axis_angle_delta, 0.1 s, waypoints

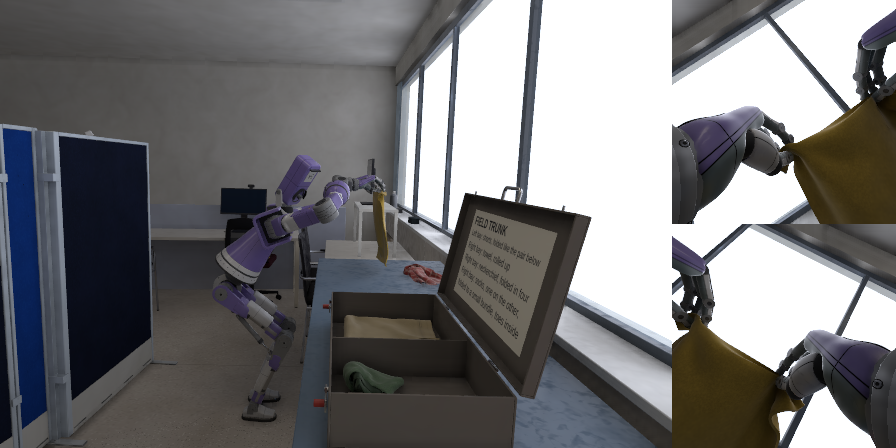R 612 -40 434, 79 20 -58, 56 14 82, 0, tips 18 46 122, 23 61 127, 3 57 125, -13 51 122. L 605 141 433, 80 -13 -58, -58 10 -81, 0, tips 19 -46 122, 31 -58 125, 4 -56 125, -12 -51 122. Base. Camera 337 -2341 543, 2 99 -12, 100 -2 3

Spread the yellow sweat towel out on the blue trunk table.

right position: -0.1 -0.1 2.6; rotation: 0.42 -0.91 0.00 2.7; thumb: 0.3 2.7 -1.6; index: -0.3 -2.5 -1.1; middle: 0.1 -1.1 -0.6; ring: 0.0 0.0 0.0
left position: -0.1 0.1 2.7; rotation: -0.32 -0.95 0.00 2.7; thumb: 0.1 -2.8 -1.7; index: -1.1 1.9 -0.9; middle: 0.1 1.0 -0.5; ring: 0.0 0.0 0.0
base: 0.0 0.0 0.0
